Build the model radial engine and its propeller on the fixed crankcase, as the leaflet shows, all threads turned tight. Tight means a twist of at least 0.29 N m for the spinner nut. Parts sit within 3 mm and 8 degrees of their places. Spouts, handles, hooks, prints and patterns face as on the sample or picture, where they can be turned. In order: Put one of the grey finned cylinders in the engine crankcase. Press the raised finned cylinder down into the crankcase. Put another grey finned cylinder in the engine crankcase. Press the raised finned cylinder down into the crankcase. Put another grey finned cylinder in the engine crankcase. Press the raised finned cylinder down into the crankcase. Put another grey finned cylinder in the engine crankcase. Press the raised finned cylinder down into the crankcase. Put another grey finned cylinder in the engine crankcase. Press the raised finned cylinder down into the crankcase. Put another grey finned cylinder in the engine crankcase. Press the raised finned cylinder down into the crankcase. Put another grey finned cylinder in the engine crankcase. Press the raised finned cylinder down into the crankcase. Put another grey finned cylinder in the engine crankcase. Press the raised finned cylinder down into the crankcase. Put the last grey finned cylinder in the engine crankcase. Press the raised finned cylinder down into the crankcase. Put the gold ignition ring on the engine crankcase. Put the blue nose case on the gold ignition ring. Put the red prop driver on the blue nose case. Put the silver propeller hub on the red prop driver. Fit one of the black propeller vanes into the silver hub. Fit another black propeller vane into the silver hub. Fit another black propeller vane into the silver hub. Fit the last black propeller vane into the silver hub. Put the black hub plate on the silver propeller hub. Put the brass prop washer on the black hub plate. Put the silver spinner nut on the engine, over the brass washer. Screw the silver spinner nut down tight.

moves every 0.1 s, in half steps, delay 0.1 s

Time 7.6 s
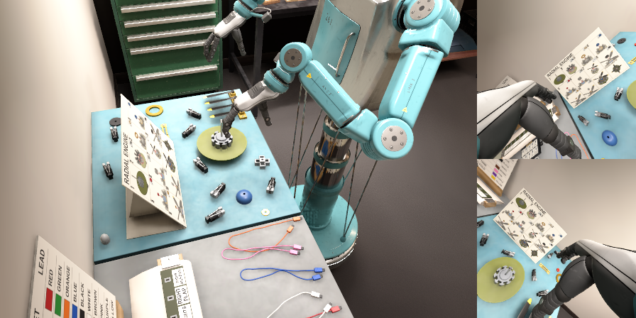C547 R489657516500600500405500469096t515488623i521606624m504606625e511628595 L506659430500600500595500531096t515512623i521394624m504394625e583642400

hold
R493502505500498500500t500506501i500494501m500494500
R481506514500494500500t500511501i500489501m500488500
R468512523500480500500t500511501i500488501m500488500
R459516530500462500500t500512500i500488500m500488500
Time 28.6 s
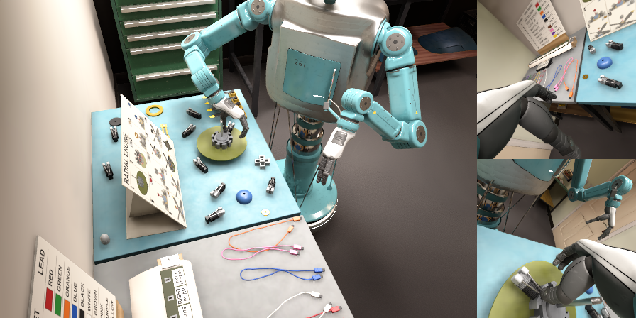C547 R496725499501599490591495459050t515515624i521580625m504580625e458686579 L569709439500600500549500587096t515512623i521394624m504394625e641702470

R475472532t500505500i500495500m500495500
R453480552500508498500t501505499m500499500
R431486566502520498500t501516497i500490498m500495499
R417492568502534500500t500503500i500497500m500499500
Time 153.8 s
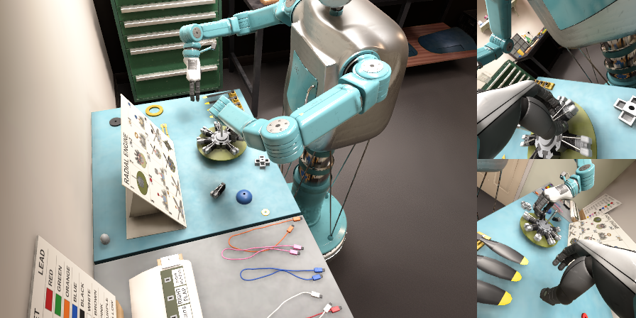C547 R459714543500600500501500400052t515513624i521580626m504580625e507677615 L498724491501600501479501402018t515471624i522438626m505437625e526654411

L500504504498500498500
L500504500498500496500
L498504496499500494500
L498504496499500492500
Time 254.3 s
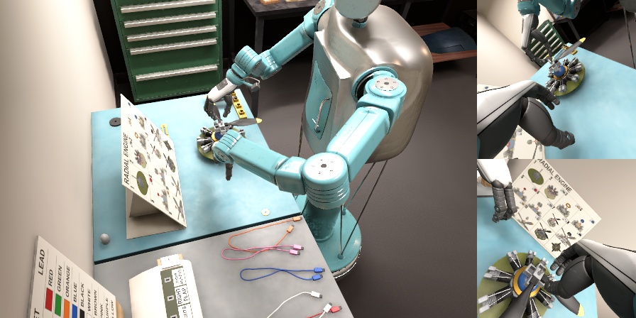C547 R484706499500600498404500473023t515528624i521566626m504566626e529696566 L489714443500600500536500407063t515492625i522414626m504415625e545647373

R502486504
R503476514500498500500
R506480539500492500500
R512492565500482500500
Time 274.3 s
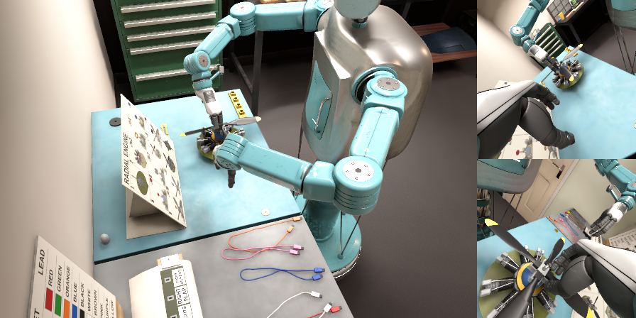C547 R480712492502600503538502407023t516528625i521566625m505566625e505651570 L491699423500600500536500407063t515492625i522414626m504415625e558642365

R500486500
R500480500
R498476500e498480502
R498478500
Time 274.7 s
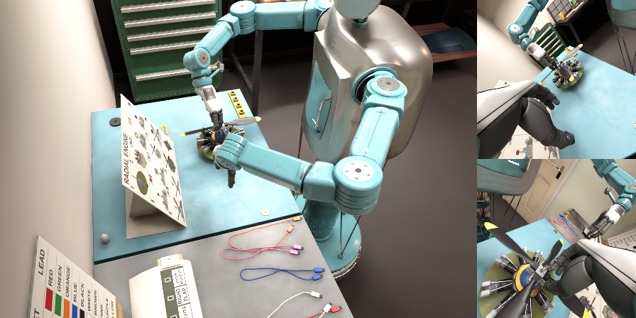C547 R480709492502600503538502407023t516528625i521566625m505566625e505650570 L491699423500600500536500407063t515492625i522414626m504415625e558642365

R500488500
hold
hold
R498484504
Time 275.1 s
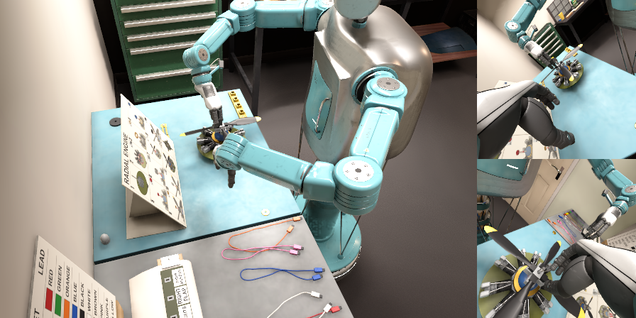C547 R480706492502600503538502407023t516528625i521566625m505566625e504647570 L491699423500600500536500407063t515492625i522414626m504415625e558642365

R491470513
R474472538500504500500
R460484564500512500500
R449496588500528500500
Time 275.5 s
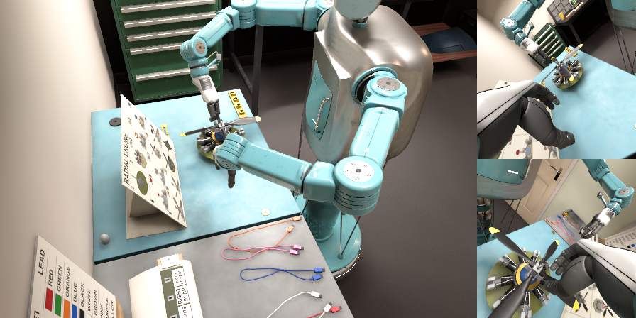C547 R476702497502600503535502407023t516528625i521566625m505566625e505646573 L491699423500600500536500407063t515492625i522414626m504415625e558642365

R449508598500544502500e527494573
R452514598500556502500e537492580
R457516596500562502500e539494576
R461518595500566500500e543494572
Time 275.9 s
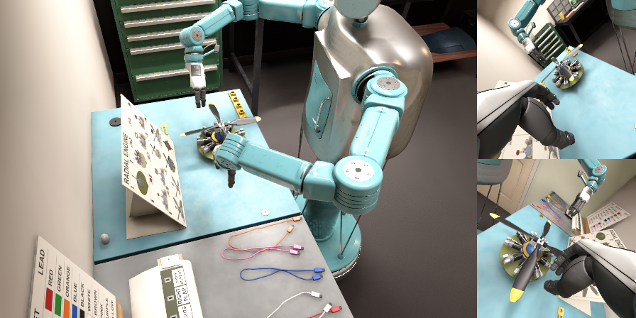C547 R465703518502600502502502400022t516528625i521566625m505566625e510645587 L491699423500600500536500407063t515492625i522414626m504415625e558641365

R463518593500568502500e544494566
R465520593500568502500e546492561
R469520593500568502500e543492552 L500500500
R471520596500568502500e542490546
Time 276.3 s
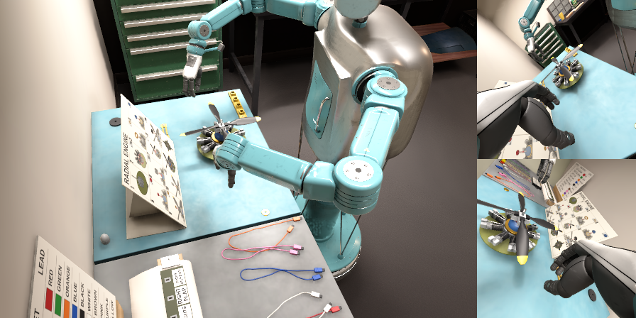C547 R458707538502600500454501411022t516528625i521566625m505566625e519644601 L491699423500600500536500407063t515492625i522414626m504415625e558641365

R473522596500568502500e537490538
R475522596500568502500
R477522596502568502500
R478524600502564502500
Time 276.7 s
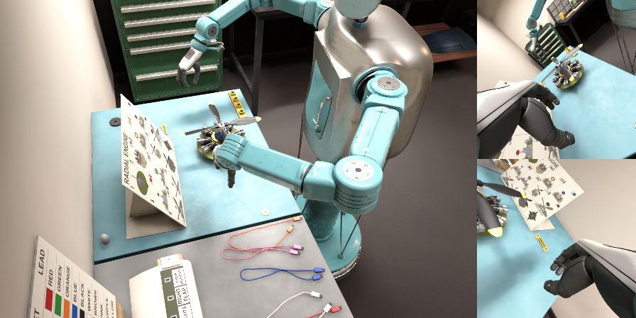C547 R452712558501600500417500444022t516528625i521566625m505566625e527642610 L491699423500600500536500407063t515492625i522414626m504415625e558641365

R482524603500558502500
R486526605500544500500
R489524599502528500500
R492518580502514500500
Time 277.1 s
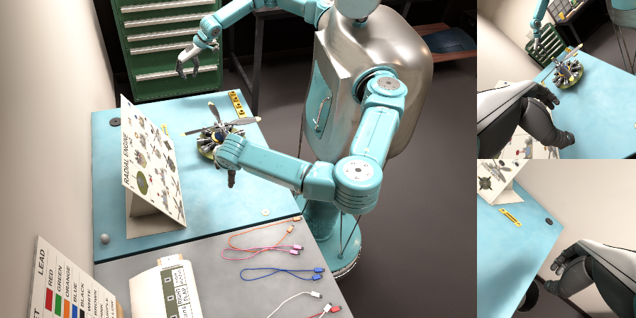C547 R448717580500600500402500478022t516528625i521566625m505566625e533643614 L491699423500600500536500407063t515492625i522414626m504415625e558641365

R495512552500506500500e508498505
R498506526
hold
hold
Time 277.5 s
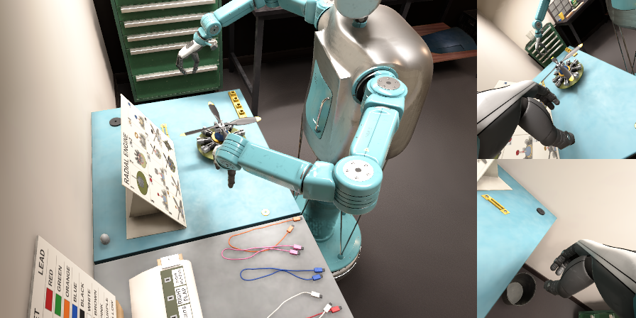C547 R447719589500600500402500483022t516528625i521566625m505566625e535644615 L491699423500600500536500407063t515492625i522414626m504415625e558641365

R500500500
hold
Rt499499500i500502501m500499500
Rt499490502i499512503m500491494
Rt499476502i497526502m501479476
Rt500466499i495533498m501479459
Rt500470497i495527496m502488462
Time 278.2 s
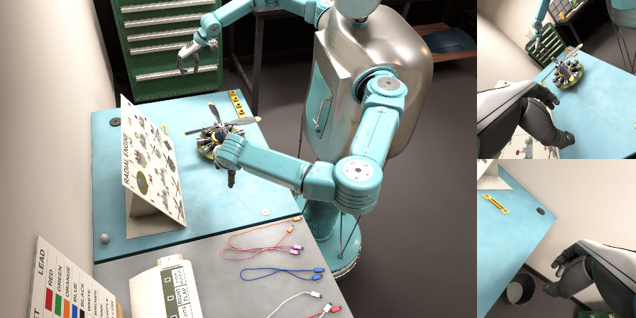C547 R447719590500600500402500483033t515518627i520579628m504555617e535644615 L491699423500600500536500407063t515492625i522414626m504415625e558641365

Rt501481496m501499476
Rm500501489
hold
Rm500500497
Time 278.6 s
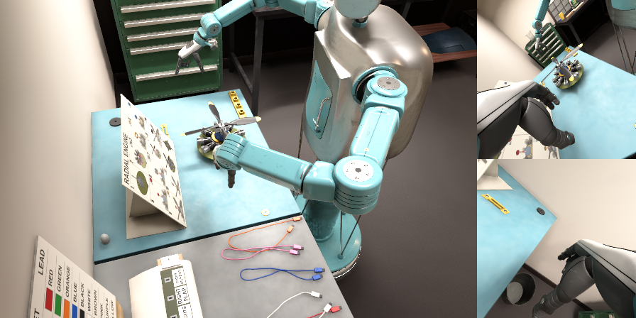C547 R447719589500600500402500483070t515489623i515604624m506544577e535644615 L491699423500600500536500407063t515492625i522414626m504415625e558641365

B500499501
B500497507
B500492517
B499486529
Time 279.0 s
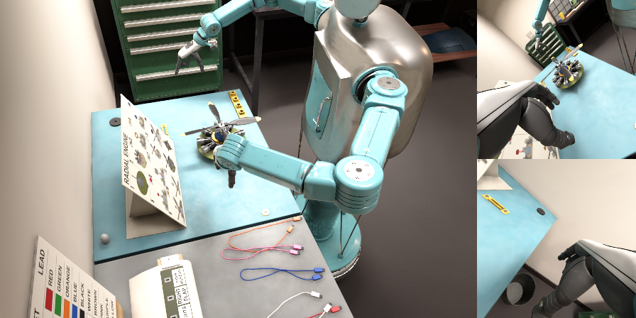C547 R446719589500600500402500482071t516488623i515604624m506544574e534644615 L491699423500600500537500407063t515492625i522414626m504415625e559641365

B499480541
B499476551
B499472559
B498469566
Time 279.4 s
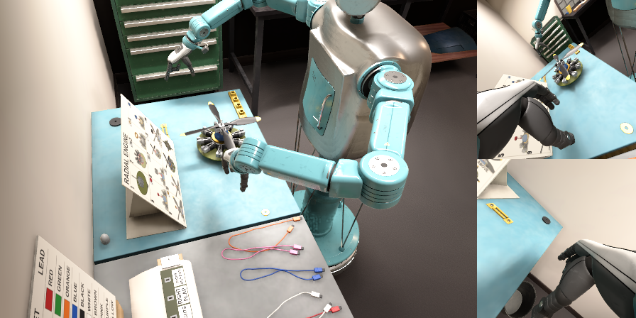C547 R436719578500600500405500470071t516488623i515604624m506544574e519644615 L500699419500600500548500412063t515492625i522414626m504415625e574641370

B499467571
B499465574
B499465575
B499466573
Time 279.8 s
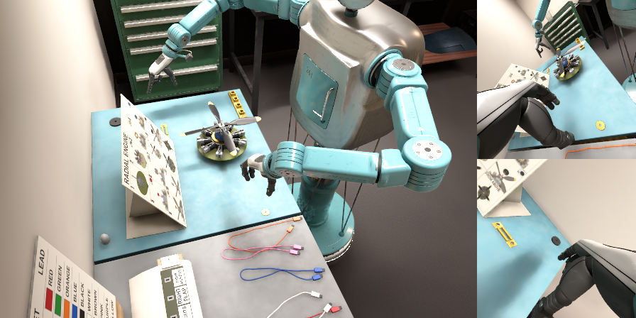C547 R420719556500600500413500450071t516488623i515604624m506544574e493644609 L517699414500600500566500425063t515492625i522414626m504415625e600641382

B499467570
R500500500 B499469565
B499473558
B499478549
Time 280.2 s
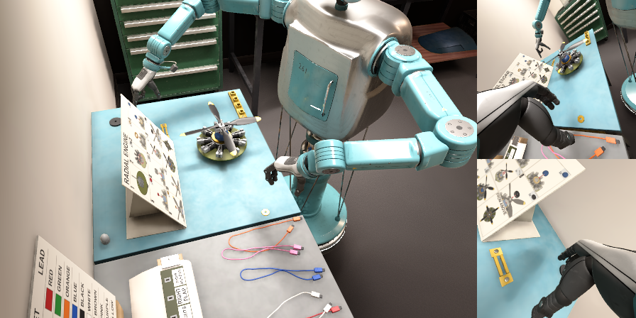C547 R409719530500600500426500432071t516488623i515604624m506544574e469644598 L535699413500600500581500441063t515492625i522414626m504415625e623641400

B499482538
B499487527
B500493516
hold
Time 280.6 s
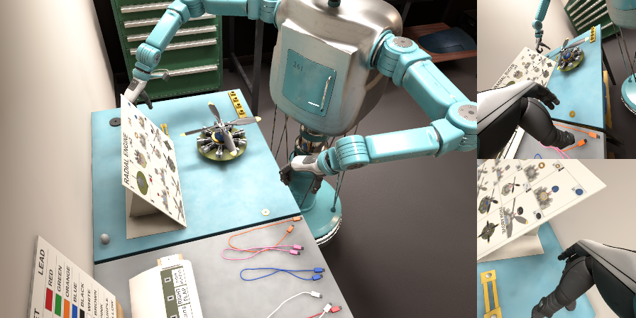C547 R406719514500600500435500424071t516488623i515604624m506544574e456644590 L545699414500600500587500451063t515492625i522414626m504415625e634641412

hold
hold
hold
hold
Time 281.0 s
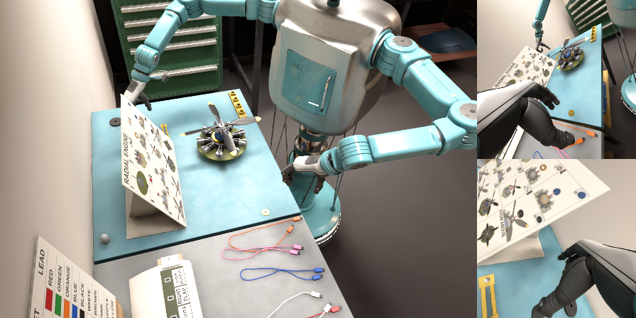C547 R406719513500600500436500423071t516488623i515604624m506544574e456644589 L546699414500600500588500452063t515492625i522414626m504415625e635641413

hold
hold
R485504509500502500500t500504502i500498501
R466508521500508500500t500513502i500492501
R449512531500522500500t500516500i500488501
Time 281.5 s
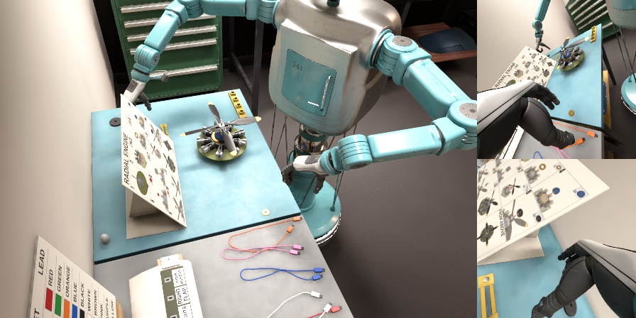C547 R404719514500600500436500424070t515489623i515603625m506544574e456644589 L546699414500600500588500452063t515492625i522414626m504415625e635641413

R436514538500538500500t500513497i500488497
R428520543500552500500t500510492i500489491
R425524545500558502500t500505494i500495494
R428526543500554502500t500502495i500496492
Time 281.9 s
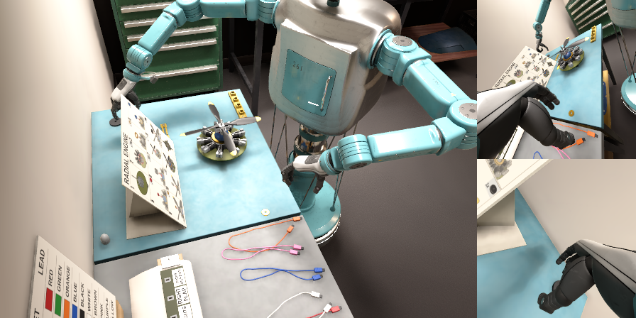C547 R392723521501600500419501442044t516506621i515587622m506544574e455646586 L546699414500600500588500452063t515492625i522414626m504415625e635641413

R436528538502544502500t500503498i500498500
R453530528502528502500t500511498i501490499m500500498
R470528515500514502500t499504499i500498500m500499500
R487516507t500507498i501493497m500500498
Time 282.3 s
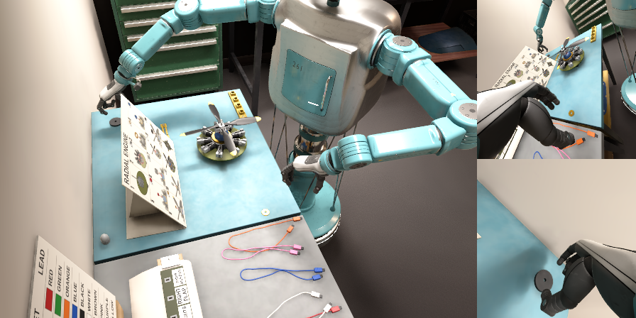C547 R379729529500600500404500471035t516512616i515581618m506544574e454651577 L546699414500600500588500452063t515492625i522414626m504415625e635641413

R496506502t501511497i501489496m500500497
Rt501512498i501488497m500500497
Rt500491499i499509500m500500503
hold
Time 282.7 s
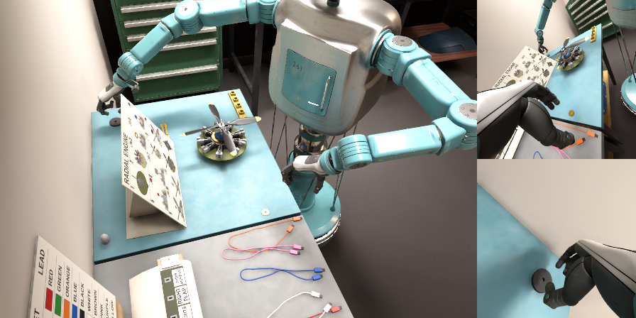C547 R377731530500600500404500472017t516524614i517569614m506544571e454653575 L546699414500600500588500452063t515492625i522414626m504415625e635641413

Rm500500503
R500514500
R498532498t499499500
R498542498
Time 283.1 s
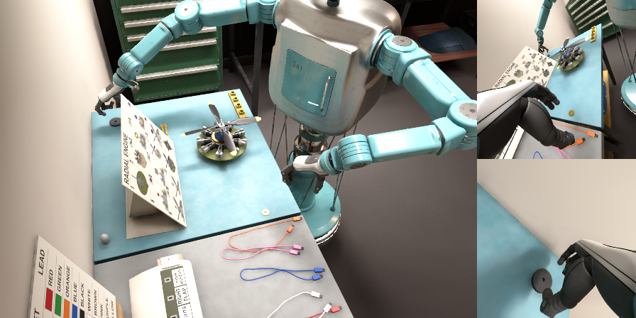C547 R377732530500600500404500472037t516511614i515582615m506543574e455654575 L546699414500600500588500452063t515492625i522414626m504415625e635641413

R498540498
R498532500
R500522500
R500512500
